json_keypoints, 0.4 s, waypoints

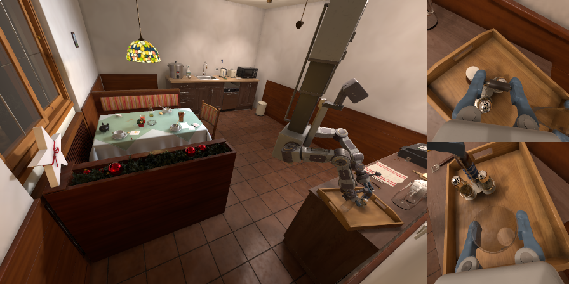R 510 -19 172, 54 51 -67, 68 -73 0, 58. L 590 131 209, 73 -19 -66, -26 -97 0, 39. Base. Camera 114 -1231 1028, -47 70 -54, 79 60 9
{"right": {"points": [445.6, -79.6, 252.6, 483.4, 9.5, 171.7, 536.7, -47.2, 171.5]}, "left": {"points": [502.1, 154.6, 287.9, 582.1, 102.9, 209.2, 597.1, 159.7, 209.1]}, "base": [0.0, 0.0, 0.000]}

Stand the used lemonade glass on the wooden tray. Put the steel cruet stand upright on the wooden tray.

{"right": {"points": [445.5, -79.6, 233.8, 486.8, 5.9, 152.8, 533.4, -43.8, 152.7]}, "left": {"points": [501.9, 154.2, 269.9, 586.9, 121.3, 191.2, 592.0, 140.6, 191.1]}, "base": [0.3, 0.2, 0.000]}
